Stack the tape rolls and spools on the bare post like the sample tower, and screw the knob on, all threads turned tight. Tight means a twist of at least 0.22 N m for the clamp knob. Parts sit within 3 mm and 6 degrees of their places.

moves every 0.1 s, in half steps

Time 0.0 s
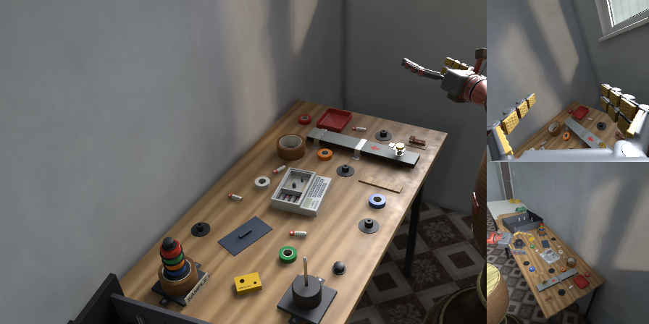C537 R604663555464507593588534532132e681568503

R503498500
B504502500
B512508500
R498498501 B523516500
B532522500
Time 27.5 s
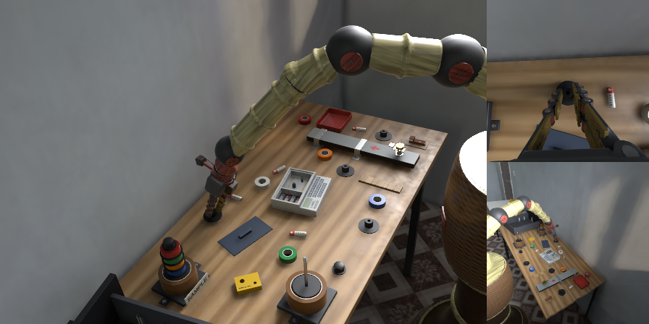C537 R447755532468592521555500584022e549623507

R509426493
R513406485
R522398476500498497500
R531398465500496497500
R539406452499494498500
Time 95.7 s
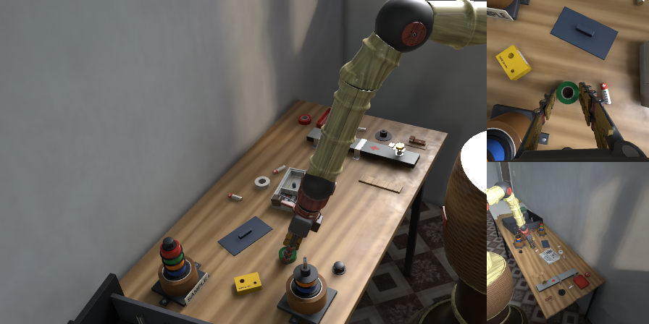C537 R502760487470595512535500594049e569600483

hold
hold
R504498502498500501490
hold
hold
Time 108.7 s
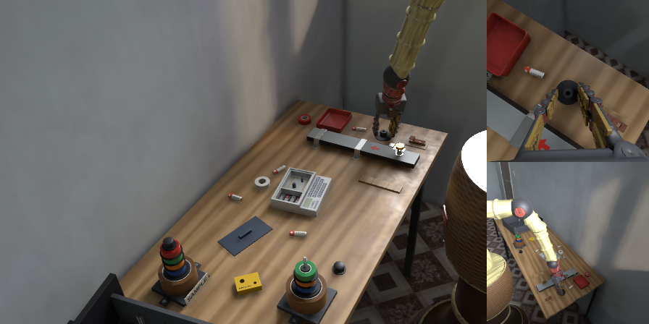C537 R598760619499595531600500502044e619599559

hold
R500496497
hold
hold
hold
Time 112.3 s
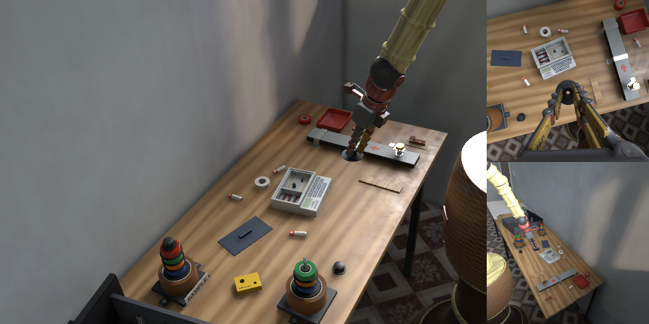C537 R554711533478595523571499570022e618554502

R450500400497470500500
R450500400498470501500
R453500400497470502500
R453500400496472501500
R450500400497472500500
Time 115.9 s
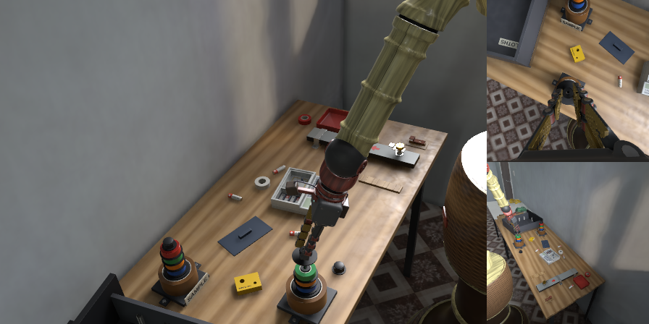C537 R512717449469595503510500600022e592566469

R503506500
R503506500
R504508502
R502504503
hold
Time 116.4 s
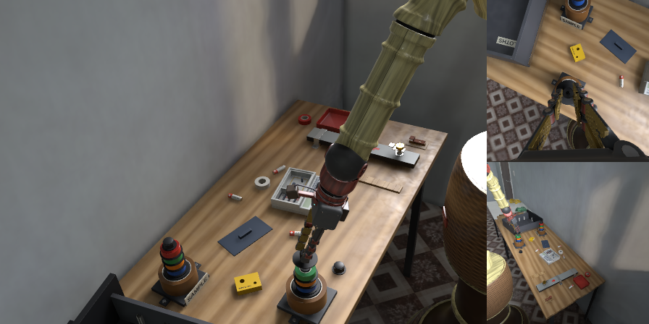C537 R512719449469595503510500600022e590567468

R501496502500502500500
hold
hold
R503506500
R504518502
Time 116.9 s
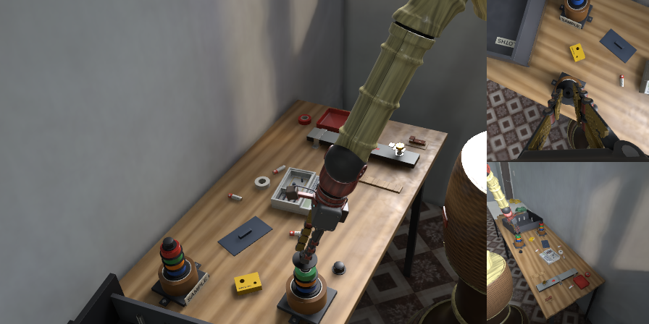C537 R512720449469595503511500599022e590568468

R504526502
R501528502
R503522500
R504512502
hold
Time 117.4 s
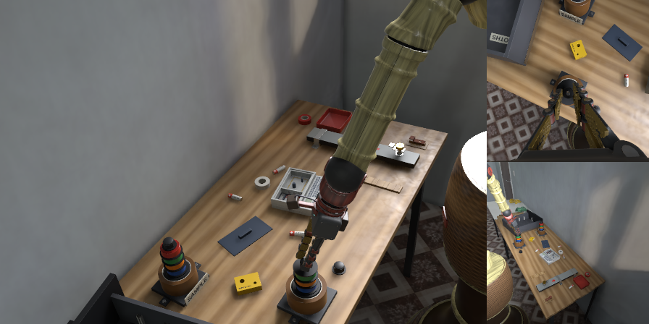C537 R512727449469595503510500599022e586572466

hold
hold
R501498502500500500516
hold
hold
hold
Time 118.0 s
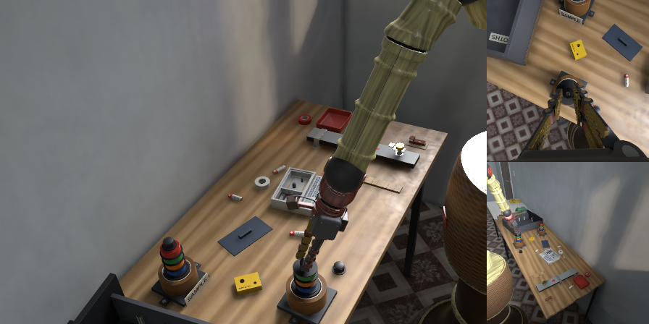C537 R511727449469595503511500599023e586572466

hold
hold
hold
hold
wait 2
R504486502
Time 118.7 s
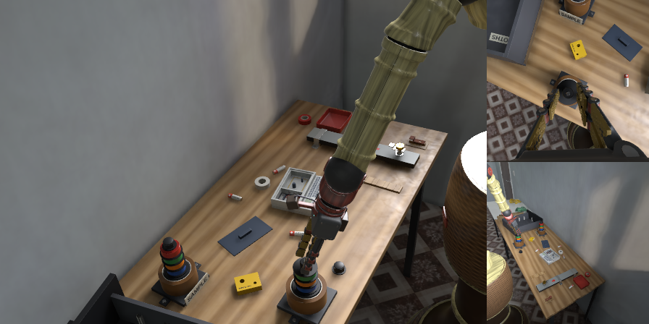C537 R511727449469595503510500599039e586572466

R505472504
R504450512498502501500
R506438528500504500500
R508442559500510500500
R512460590500516500526
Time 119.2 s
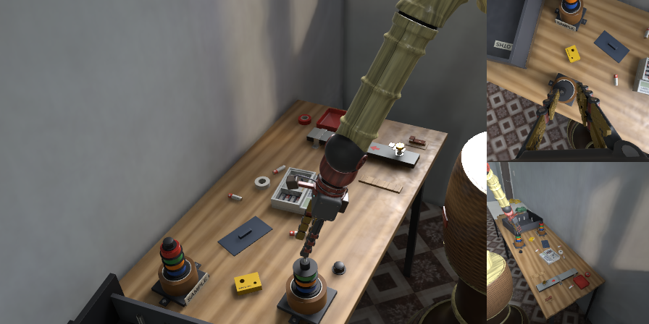C537 R512715455469595504514500599039e593564472

R512476607500518500500
R511488613501520502500
R511496613503520500500
R514496613503520500500
R514496613503522500500
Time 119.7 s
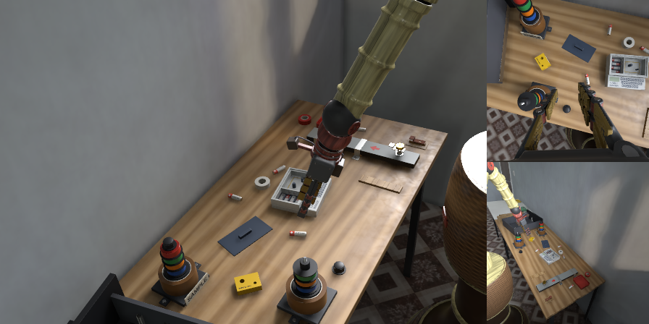C537 R515712482469595509530500595047e597561485

R514496613501522502500
R514496613501522502500
R514498616503522500500
R513498614503524500500
R513496614503522500500
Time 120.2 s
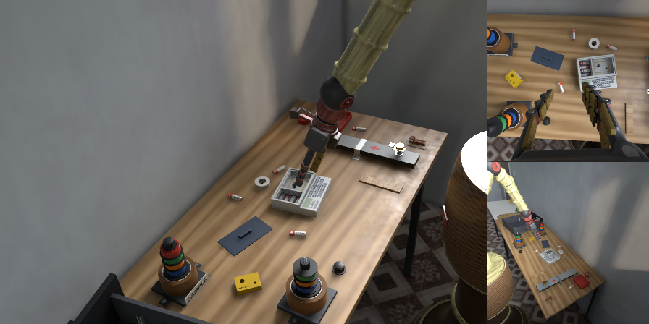C537 R518712516472595516550500586065e597561498

R513496614503522500500
R513496614503522500500
R513496614503522500500
R511496615503520500500
R511496615503520500500
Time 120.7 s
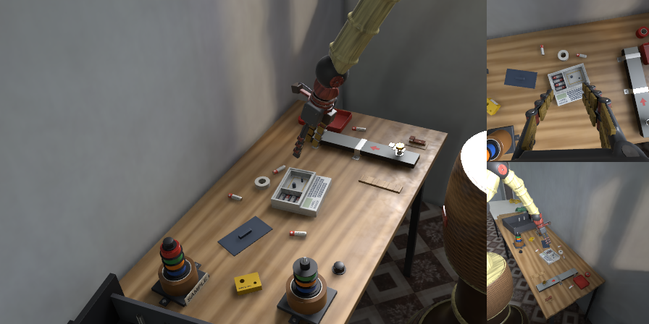C537 R521712546475594522566500575065e597562511

R513496614503520500500
R513496614503518500500
R514496613503518500500
R513496614504518502500
R511496613504516502500
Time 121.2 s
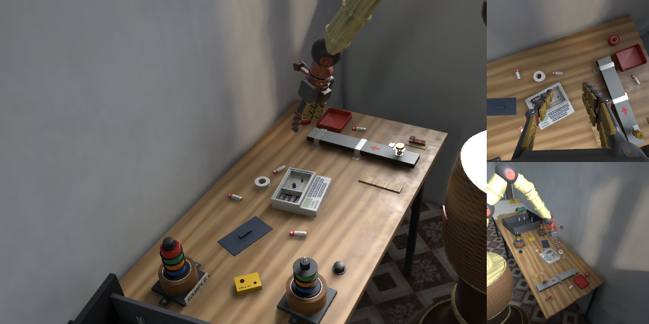C537 R524712577479594527578500563065e597566525

R511498613503516500500
R511500613503516500500
R511504613503514500500
R512508610504512502500
R512514610504510502500
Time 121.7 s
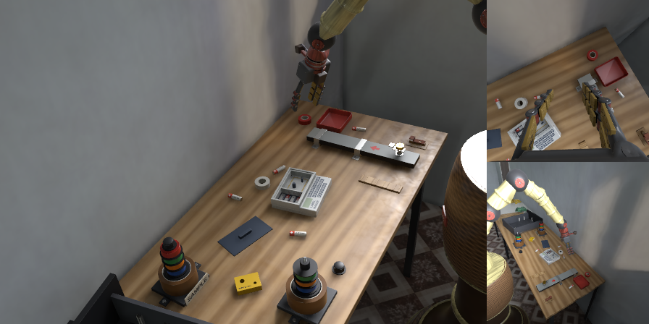C537 R527714608482594530585500552065e596574540

R512518610504510502500
R511526605503510500500
R511534603503510500500
R510548598503510500500
R510558591503510500500
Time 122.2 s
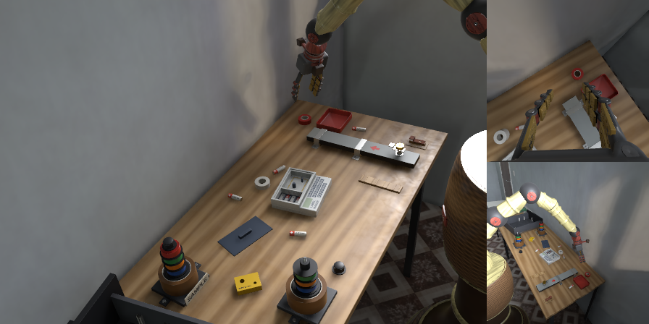C537 R530723637484593532590500544065e594588557

R509572579503510500500
R507582565503508500500
R506588546
R505584529502502503500
R503568513502502503500
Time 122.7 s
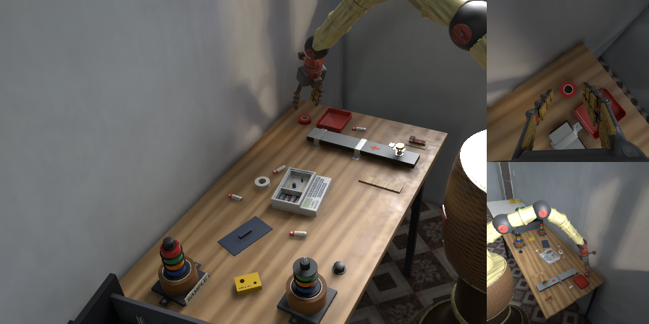C537 R531745654486593533592500539065e590609570

R502550503503502500500
R499528498
R499516496
R500504497
hold
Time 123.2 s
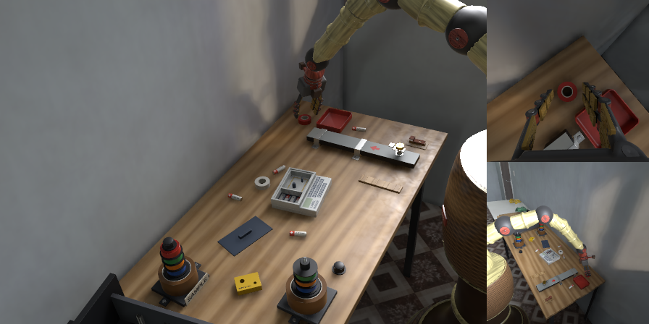C537 R531754654486593534593500538065e589615572

hold
hold
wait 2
R499494496
R501494494
hold
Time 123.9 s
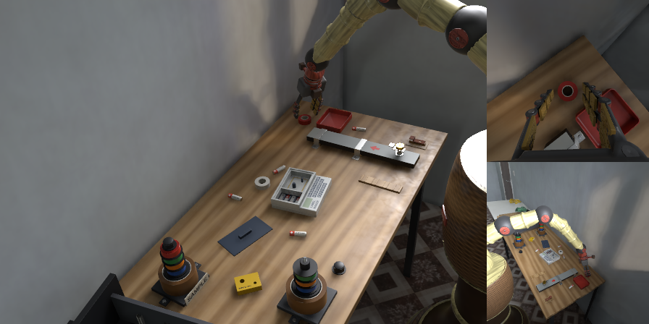C537 R531754654486593534593500538065e589615572

hold
R500496497
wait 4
R502504499
R500512500
R500518500500498500500
R501520502
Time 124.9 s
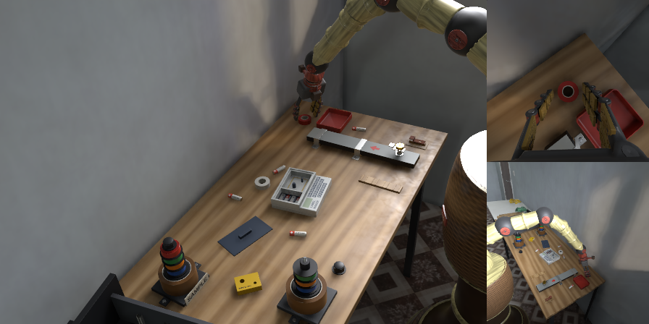C537 R531756654486593534593500538065e588618573

R503514500
R502506499
R500500497500500500500
R500498497
hold
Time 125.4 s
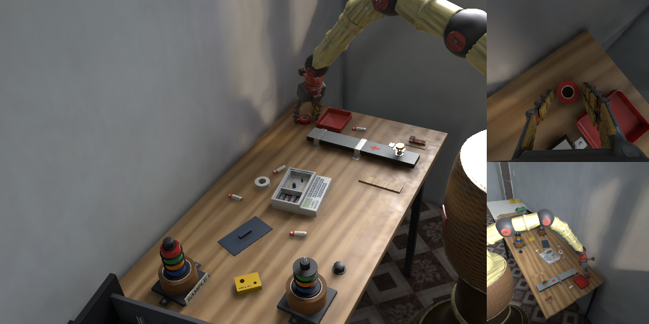C537 R531760654486593533592500539065e587620574

R502494499500500500477
hold
hold
hold
hold
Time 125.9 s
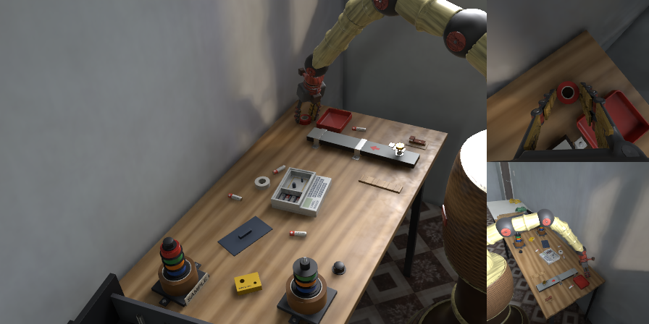C537 R531759655486593533592500539050e588620574

hold
hold
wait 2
R502496499500500500490
hold
hold
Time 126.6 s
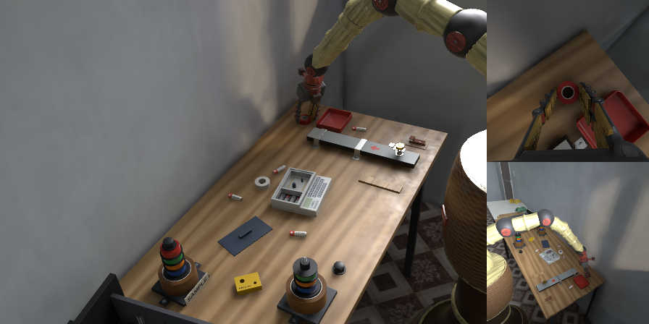C537 R531759655486593533592500539049e588620574

R502496496
hold
hold
hold
R502484499
R502470496
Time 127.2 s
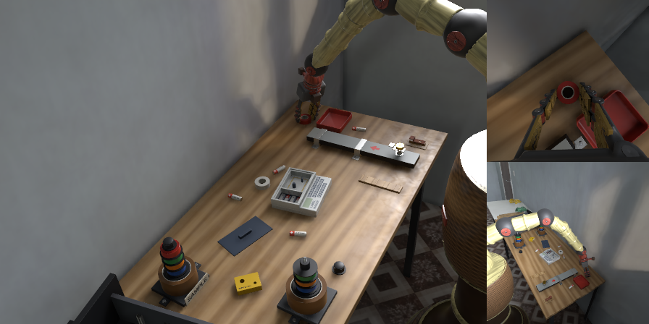C537 R531758655486593533592500539049e588619574

R501444494
R500422487
R499400476500498500500
R499394463500496500500
R497396447500494500500
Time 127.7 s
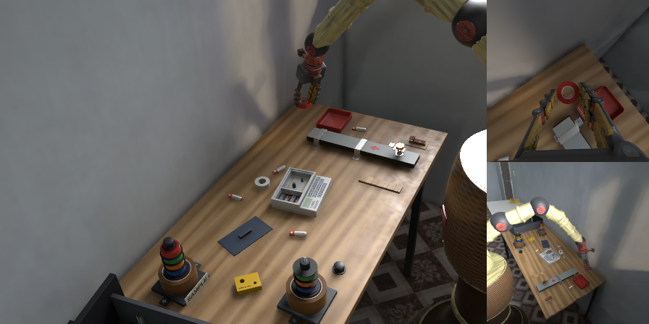C537 R530735649485593534591500541049e591603567

R494406434499494498500
R493418419499492498500
R491430411497490500500
R491442401497490500500
R491452393497490500500
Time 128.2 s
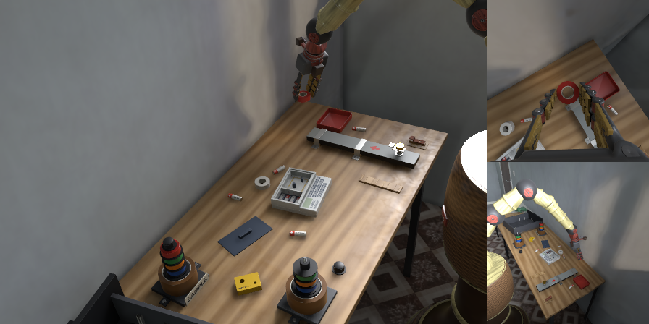C537 R528717625483593532588500548049e595582551

R490464389500490500500
R491472388500490500500
R490480386497490500500
R492486385497488500500
R490492383499486498500
